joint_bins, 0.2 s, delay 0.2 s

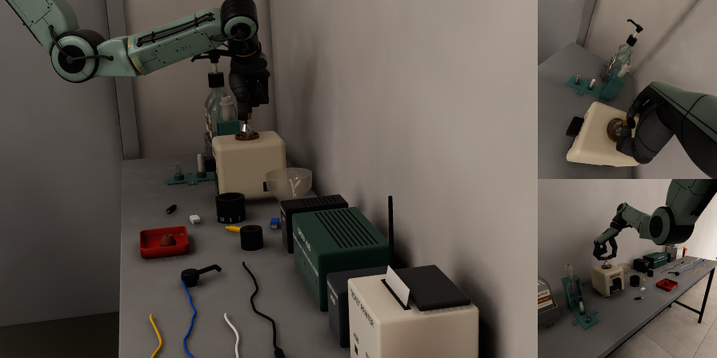R joints 39 27 80 39 -105 -82, 566 -239 175, 0 0 -100, 59 81 0, 8, tips 23 37 128, 24 73 131, 8 54 76, -14 51 67. Torso joints 735. Camera -233 -1767 528, 47 84 -27, 86 -50 -6

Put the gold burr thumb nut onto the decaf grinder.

129 125 133 128 129 132 0 128 129 129 128 127 127 128 128 128 128 128 128 128
